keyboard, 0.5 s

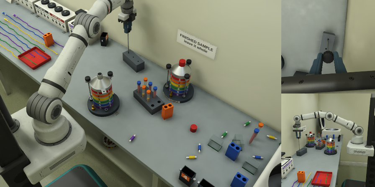R -71 970 1440, 0 100 0, 59 0 81, 25. Base. Camera 1203, 0 72 69, 100 0 0

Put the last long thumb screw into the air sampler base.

> a22 r66 s90 e4 x25
